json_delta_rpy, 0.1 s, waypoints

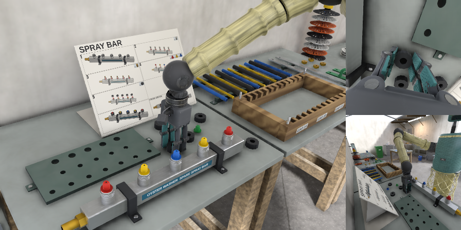R 748 -111 24, -1 0 -100, 98 -18 -1, 39. Base. Camera 273 530 613, 52 -68 -52, -77 -63 6

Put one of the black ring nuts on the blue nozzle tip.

{"arm": {"position": {"x": -4.7, "y": 3.8, "z": 22.7}, "rotation": {"roll": 0.0, "pitch": 0.0, "yaw": 7.7}, "grip": 0.25}}
